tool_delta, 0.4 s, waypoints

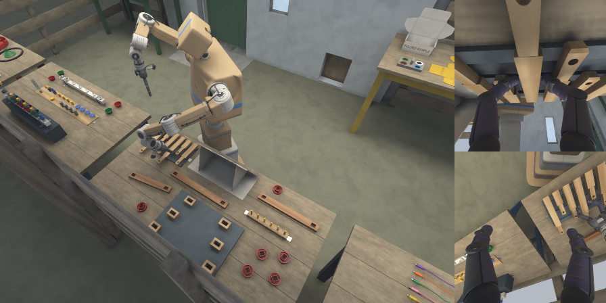R -542 1009 1315, 0 100 0, 38 0 -93, 126, tips 0 -74 146, 0 74 147. L -429 1318 1048, 29 87 41, -82 0 58, 37, tips 0 27 146, 0 -26 147. Base. Camera 2200, -3 79 61, 100 4 0

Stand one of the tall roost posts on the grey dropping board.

R500500500 L501501501500500500492t500496500i500505500
